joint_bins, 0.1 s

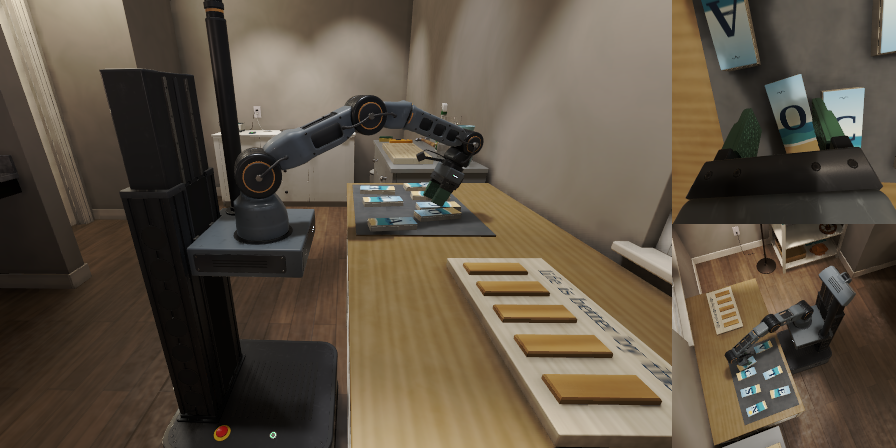R joints -19 59 52 5 95 11, 560 188 878, -43 -6 -90, -13 99 -1, 64. Torso joints 435. Base. Camera 298 -788 1183, -5 92 -38, 100 5 -1

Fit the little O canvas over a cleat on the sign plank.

127 128 129 126 124 124 174 128 128 128 128
